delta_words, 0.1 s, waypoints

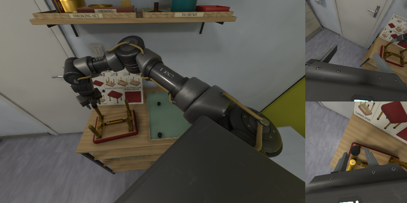R -365 474 428, -24 94 24, 71 0 70, 50. L -574 220 -19, -39 59 71, 90 9 42, 110. Base. Head -41 46. Camera 1486, 0 72 69, 100 0 0

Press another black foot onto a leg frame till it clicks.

R right 25 up 15 near 26 tipaway 0 L right 1 B500500500 E504500
